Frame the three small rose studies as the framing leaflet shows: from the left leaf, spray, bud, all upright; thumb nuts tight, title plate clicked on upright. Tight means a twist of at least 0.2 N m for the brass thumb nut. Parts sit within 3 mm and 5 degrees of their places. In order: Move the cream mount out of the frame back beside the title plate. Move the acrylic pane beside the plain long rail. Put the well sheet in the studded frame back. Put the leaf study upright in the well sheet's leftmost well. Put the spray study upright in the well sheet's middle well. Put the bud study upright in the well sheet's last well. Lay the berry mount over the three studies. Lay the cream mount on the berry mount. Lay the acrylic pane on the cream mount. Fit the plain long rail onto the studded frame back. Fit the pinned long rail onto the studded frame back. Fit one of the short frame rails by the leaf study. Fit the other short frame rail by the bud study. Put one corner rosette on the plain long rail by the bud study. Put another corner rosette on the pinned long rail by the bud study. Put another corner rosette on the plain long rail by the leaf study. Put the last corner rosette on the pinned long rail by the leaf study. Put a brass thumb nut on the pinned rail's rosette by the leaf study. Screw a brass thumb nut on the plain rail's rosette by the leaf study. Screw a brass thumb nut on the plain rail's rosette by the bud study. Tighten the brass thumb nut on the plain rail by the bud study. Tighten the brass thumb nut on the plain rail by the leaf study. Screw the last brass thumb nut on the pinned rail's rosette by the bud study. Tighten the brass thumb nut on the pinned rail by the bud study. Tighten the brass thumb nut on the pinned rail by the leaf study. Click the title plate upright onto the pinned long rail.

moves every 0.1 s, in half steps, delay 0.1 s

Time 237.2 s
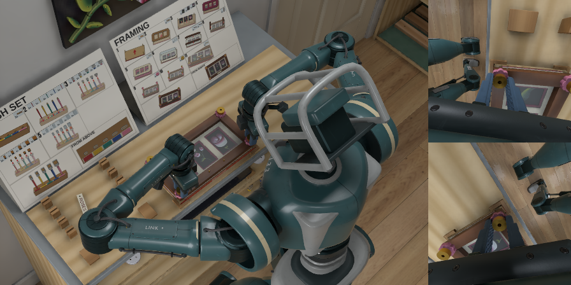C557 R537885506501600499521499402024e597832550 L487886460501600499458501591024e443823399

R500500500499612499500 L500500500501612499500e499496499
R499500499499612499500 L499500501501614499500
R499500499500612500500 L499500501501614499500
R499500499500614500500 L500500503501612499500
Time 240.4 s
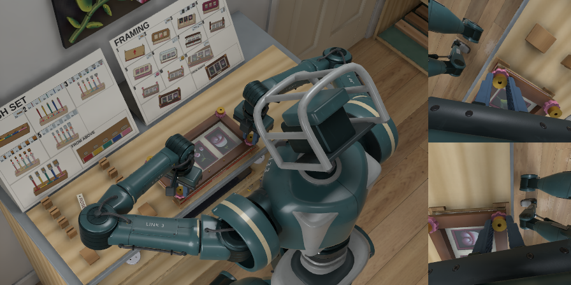C557 R537885506500600500577500436031e597846547 L487886460501600500412501547033e444819399

hold
R501500501500492500500 L500500500499492501500
R500500500500454500500 L500498500499456501500
R500502500500412500500 L500498500500414500500
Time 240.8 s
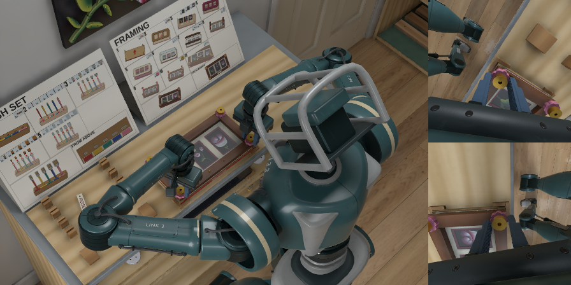C557 R537885506500600500581500441031e597845547 L487886460500600499409501541031e444819400

R500502500500392500500 L500500500500394500500
R501500501500390500500 L500500500500390500500e500496500
R501498501500390500500 L500500500500390500500
R501500501500388500500 L500500500500390500500
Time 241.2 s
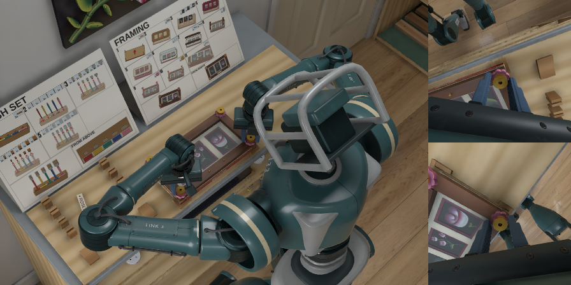C557 R537885506499600500599501515031e598842548 L487886460501600499406500466031e444819399

R500502500500388500500 L500502500500390500500
R500500500500390503500 L500500500500390500500
R500500500500390503500 L500500500500390500500e501500501
R500500500500388500500 L500500500500390500500
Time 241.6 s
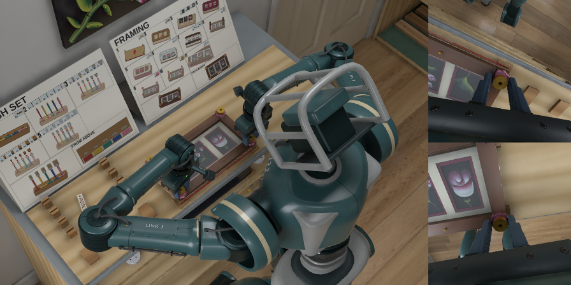C557 R537885506498600499556502583031e599841548 L487886460501600500460500408031e443820399

R500500500500388500500 L500500500499390499500
R499498501500388500500 L500500500499390499500
R500500500500390500500e500484503 L500500500499390501500e500498503
R500500500500390500500 L500500500499392501500
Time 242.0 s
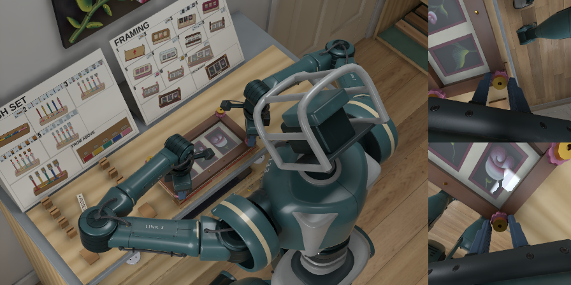C557 R537885506499600498477501597031e599838549 L487886460502600499540499408031e443821399

R500500500499388501500 L500500500499392501500
R500500500499388501500 L500500500500390500500
R500500500500390500500 L500500500501390501500e500498497
R500500500501390501500 L500500500499390501500
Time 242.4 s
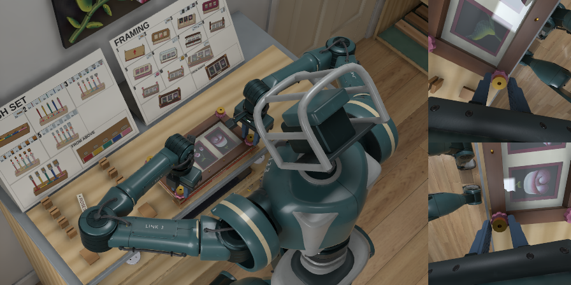C557 R537885506499600497413501549031e599836549 L487886460501600499594499465031e443821399

R500500500500388500500 L500500500499390501500
R500500500500388500500 L500500500500390500500
R500500500500388500500 L500500500500390500500e498500496
R500500500499388501500 L500500500500390500500
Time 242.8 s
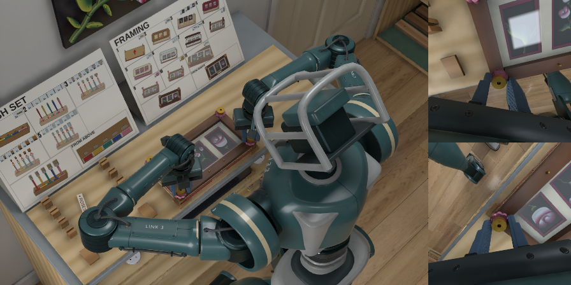C557 R537885506500600498405500469031e598835549 L487886460501600499589499545031e443822399

R500500500499390501500 L500500500499390501500
R500500500500390500500 L500500500499390501500
R500500500500388500500 L500500500500390500500e500500497
R500500500500388500500 L500500500500390500500
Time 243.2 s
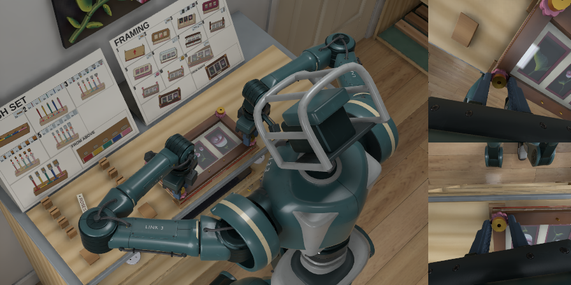C557 R537885506501600498458499409031e598833550 L487886460501600499529500596031e443822399

R500500500500390500500 L500500500499390501500
R500500500501396501500 L500500500499398501500
R500500500500434500500 L500500500500436500500
R500500500500476500500 L500500500500476500500
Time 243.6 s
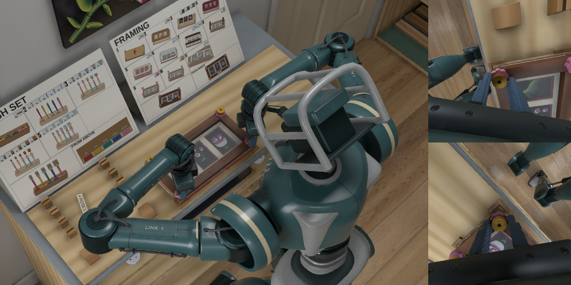C557 R537885506501600499533499406031e597832550 L487886460501600499455501589031e443823399

hold
hold
R500500500500502500481 L500500500500502500481
hold
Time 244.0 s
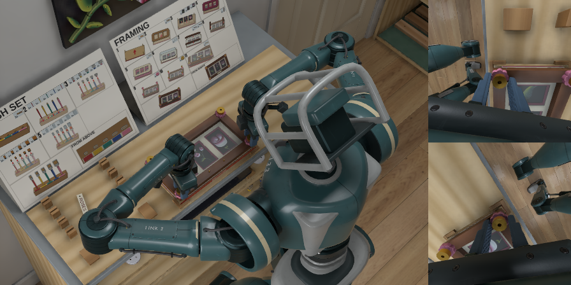C557 R537885506501600499537499407031e597832550 L487886460501600499451501587029e443823399

R500500500500500500500
hold
R500500500500506500500e501494501 L500500500500506500500
R500500500500544500500e501496501 L500500500501542499500
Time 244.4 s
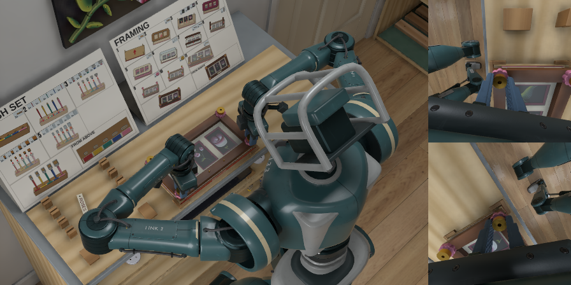C557 R537885506501600499536499407023e597832550 L487886460501600499452501588023e443823399

R500500500500584500500 L500500500501582499500e499494499
R500500500500602500500 L500500500500602500500
R500500500500606500500 L500500500500606500500
R499500499500606500500 L500500500501606499500e500494503
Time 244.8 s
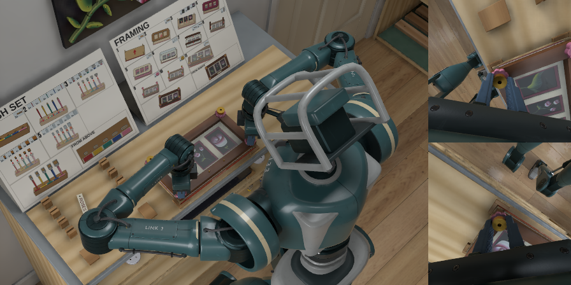C557 R537885506501600499477499403023e598833550 L487886460501600499509501600023e443823399

R500500497500606500500 L500500503501604499500
R500500497500606500500 L500500503501604499500
R499500499499608499500 L500500503501606499500
R499500499499608499500 L500500503503606500500
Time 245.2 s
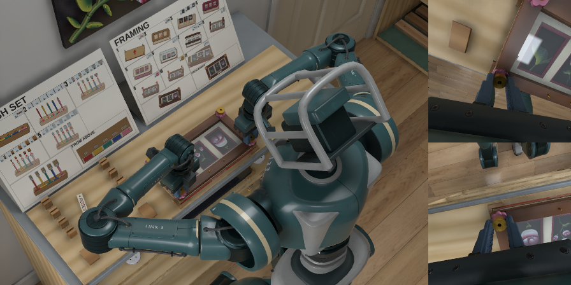C557 R537885506500600498415499447023e598835549 L487886459501600499576500565023e443822399

R499500499500606500500e500506500 L500500503503606500500e500492503
R499500499500606500500 L503500503501606499500
R497500497500608500500 L503500503501606499500
R497500497500608500500 L503500503501606499500
